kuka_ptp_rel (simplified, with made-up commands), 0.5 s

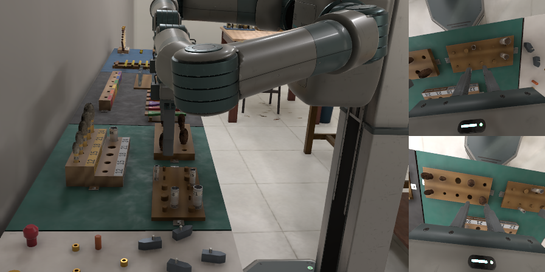R joints 90 29 -95 122 -93 86 -88, 481 -85 127, 0 0 -100, -1 100 0, 44. L joints 82 40 -87 127 -97 92 -92, 473 151 116, 1 -1 -100, -1 100 -1, 36. Torso joints 672. Base. Camera 489 1169 522, -10 -93 -34, -100 8 5

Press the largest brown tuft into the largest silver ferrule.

R: PTP_REL {A1 -1.19, A2 -2.35, A3 -0.49, A4 -1.45, A5 -1.29, A6 -0.40, A7 1.02}
L: PTP_REL {A1 -2.49, A2 14.60, A3 0.01, A4 9.53, A5 -1.98, A6 -1.45, A7 -4.97}
